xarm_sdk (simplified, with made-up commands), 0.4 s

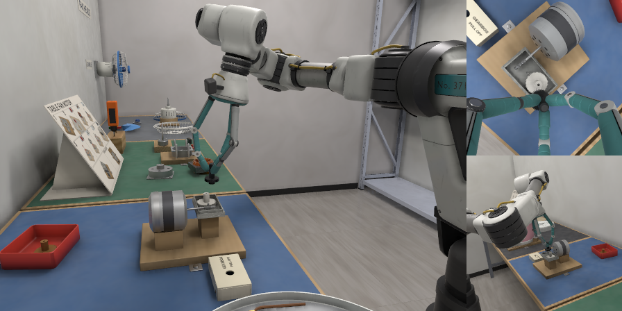R 448 -254 155, 24 -3 -97, 40 -91 12, 8, tips 0 -12 199, 7 4 200, -10 6 199. Camera 505 446 357, -14 -96 -24, -99 15 0
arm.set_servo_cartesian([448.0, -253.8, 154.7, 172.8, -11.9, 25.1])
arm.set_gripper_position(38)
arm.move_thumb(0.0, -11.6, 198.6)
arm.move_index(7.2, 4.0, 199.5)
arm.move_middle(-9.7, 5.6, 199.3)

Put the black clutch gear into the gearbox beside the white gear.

arm.set_servo_cartesian([457.6, -214.8, 138.8, 173.3, -10.9, 29.0])
arm.set_gripper_position(0)
arm.move_thumb(0.0, -5.9, 196.7)
arm.move_index(-0.6, 0.0, 196.7)
arm.move_middle(-1.4, 1.2, 196.1)
